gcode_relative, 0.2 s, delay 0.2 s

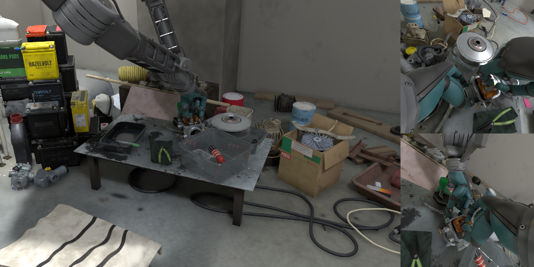R 488 17 100, 0 -1 -100, 58 82 0, 0, tips 18 36 106, 21 56 108, 6 45 63, -10 43 56. L 478 65 58, -28 -70 -66, -89 -8 46, 17, tips 14 -24 125, 15 -69 125, 7 -43 68, -10 -41 61. Base. Camera 459 -1126 639, 4 89 -46, 100 -4 2

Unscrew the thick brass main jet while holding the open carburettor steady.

T1 G91 G1 X0.0 Y0.0 Z0.0 A0.0 B0.0 C0.0 S5.0
T1 M100 (index) -1.0 -0.4 -0.1
T1 M100 (middle) 0.0 0.0 2.8
T1 M100 (ring) 0.0 -0.9 2.0
T2 G91 G1 X0.0 Y0.0 Z0.0 A0.0 B0.0 C0.0 S2.1
